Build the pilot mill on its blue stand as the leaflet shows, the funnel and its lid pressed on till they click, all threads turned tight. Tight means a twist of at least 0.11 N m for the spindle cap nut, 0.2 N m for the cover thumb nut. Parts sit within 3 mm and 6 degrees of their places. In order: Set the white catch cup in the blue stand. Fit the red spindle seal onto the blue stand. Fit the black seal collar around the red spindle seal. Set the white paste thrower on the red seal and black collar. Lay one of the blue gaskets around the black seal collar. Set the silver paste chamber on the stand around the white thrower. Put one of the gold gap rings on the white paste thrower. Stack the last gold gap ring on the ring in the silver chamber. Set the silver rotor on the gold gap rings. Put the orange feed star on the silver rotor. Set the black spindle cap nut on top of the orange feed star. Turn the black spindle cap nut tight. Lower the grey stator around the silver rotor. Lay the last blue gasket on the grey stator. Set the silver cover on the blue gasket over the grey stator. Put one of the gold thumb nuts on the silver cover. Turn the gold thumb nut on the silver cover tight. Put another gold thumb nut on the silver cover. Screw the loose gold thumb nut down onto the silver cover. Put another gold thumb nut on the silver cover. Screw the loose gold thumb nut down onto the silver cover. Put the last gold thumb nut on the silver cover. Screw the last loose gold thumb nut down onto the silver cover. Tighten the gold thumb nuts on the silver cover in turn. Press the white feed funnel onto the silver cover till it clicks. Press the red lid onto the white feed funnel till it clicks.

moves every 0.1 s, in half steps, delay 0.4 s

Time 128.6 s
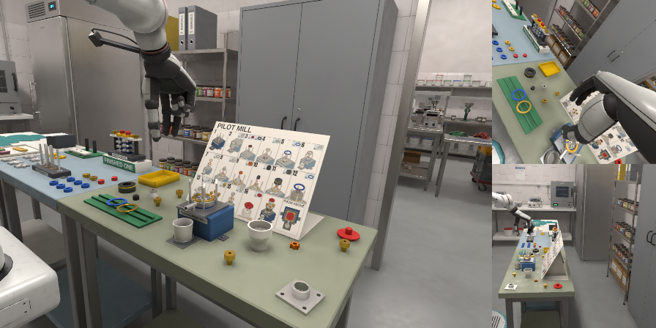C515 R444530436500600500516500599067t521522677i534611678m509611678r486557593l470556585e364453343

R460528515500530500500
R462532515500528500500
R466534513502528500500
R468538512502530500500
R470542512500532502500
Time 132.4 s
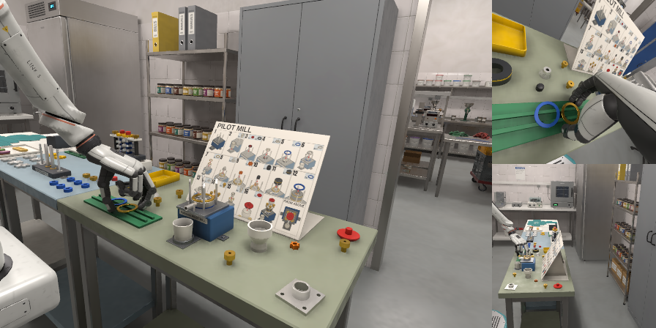C515 R414588446501600499594500533059t521526677i534606678m509607678r486557593l470556585e378451358

Rt501508498i499497499m500494498r500500496l501500496
Rm500496499
Rt501507499i499495499m500496499r500500496l501501496
Rr500500496l501501496
Rr500500496
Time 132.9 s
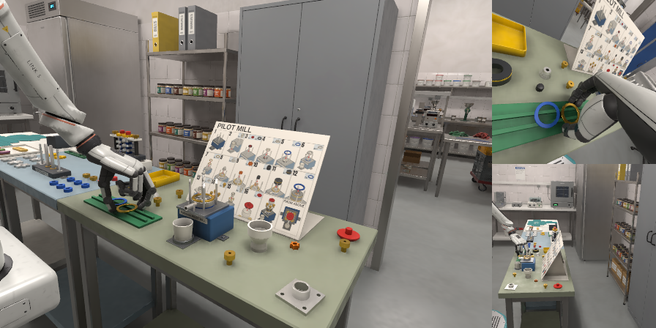C515 R414588446501600499594500533055t521528677i534603678m509605678r486557593l470556584e378451358

Rr499501496l500501497
R500490498r499501496l500501497
R502478498500502500500
R504458498502508500500r500501497l500501497
R508440498502514500500
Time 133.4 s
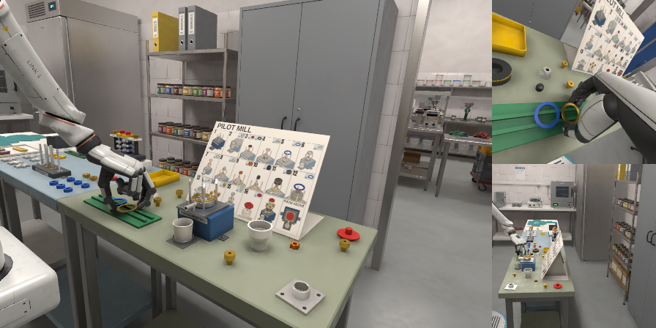C515 R414588446501600499594499533053t521529676i533603678m509604677r486557586l470557577e378451358

R518424494500524500500
R532412488498532500500m500498500r500502498l500501499
R548412483498534502500
R562422477498534502500
R574430473498536500500r499502499
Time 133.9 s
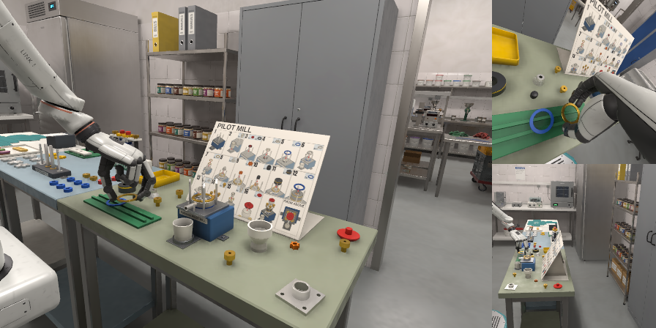C515 R416578446501600500597499525053t521528676i533603678m509604677r486558581l469559573e378451352

R582440471498536498500
R588450467498536498500
R593456465498536498500
R597464465498536498500
R597474465498536498500
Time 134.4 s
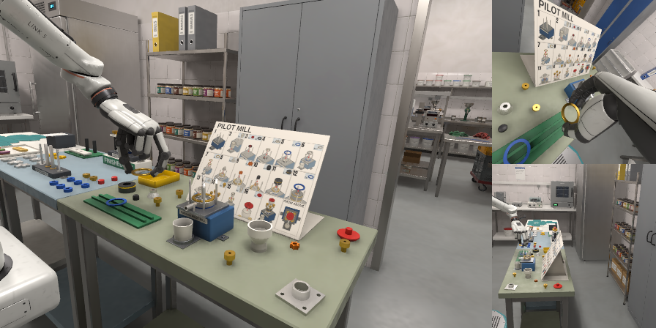C515 R431556440499600500600501493053t521528676i533603678m509604678r486561579l469560572e376451345

R601484464498536496500
R597492465498534496500
R582506469498528498500
R562520477498520498500
R538530485
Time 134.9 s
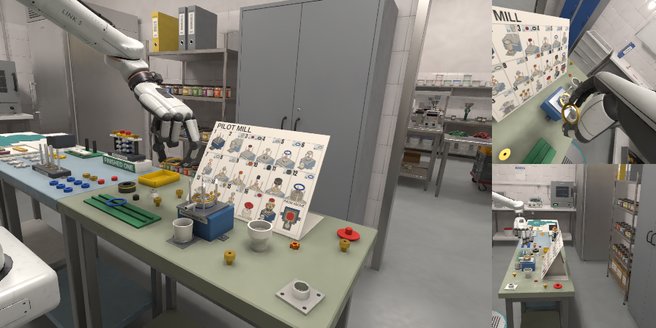C515 R456547432499600500592501460053t521528676i533603678m509604678r486561579l469560572e378451352

R520530492500504496500
R508518494
hold
R500498498
hold
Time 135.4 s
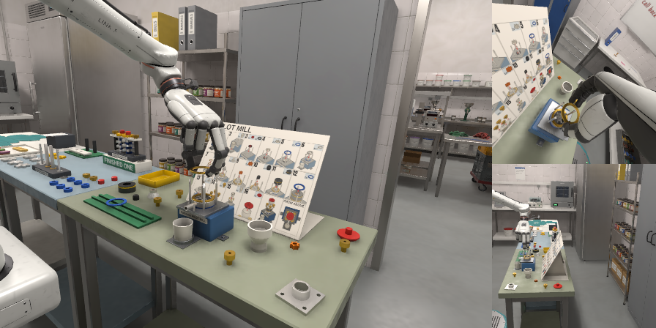C515 R472550426498600499583501444053t521528676i533603678m509604678r486561579l469560572e385452362

hold
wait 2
R500504498
R502508498
R502516498
R500524500
